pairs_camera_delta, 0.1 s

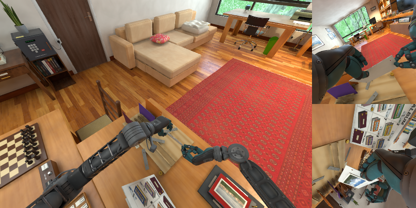R 149 225 605, -62 -32 71, -67 69 -27, 0, tips 15 39 124, 24 51 125, 7 53 125, -10 42 57. L 57 141 614, 34 52 79, -60 76 -25, 20, tips 15 -29 124, 24 -64 125, 7 -64 125, -10 -41 65. Base. Camera 817, 0 -66 -75

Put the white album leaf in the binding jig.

R: position x=+0 y=+1 z=-1 rotation rx=+0.1 ry=+0.0 rz=+0.0 thumb thumb_x=+2 thumb_y=+15 thumb_z=-6 index index_x=-2 index_y=-8 index_z=-3 middle middle_x=-1 middle_y=-6 middle_z=-3 ring ring_x=+0 ring_y=+1 ring_z=-1 | L: position x=-7 y=-12 z=-11 rotation rx=+0.0 ry=-0.7 rz=+0.7 grip=+1 thumb thumb_x=+0 thumb_y=+0 thumb_z=+0 middle middle_x=+0 middle_y=+0 middle_z=+0 ring ring_x=+0 ring_y=+0 ring_z=-1 | base forward=+0 left=+0 turn_left=+0.0
